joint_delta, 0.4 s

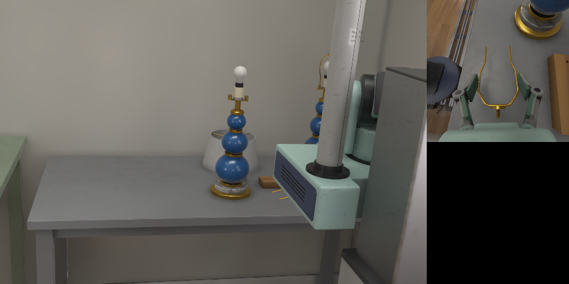R joints 19 66 86 86 39 -88 53, 580 -26 774, -7 69 -72, 99 14 4, 75. Torso joints 706. Base. Camera -984 609 1412, 94 -20 -29, -18 -98 7

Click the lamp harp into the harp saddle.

R353642465465287534431490 B500500500
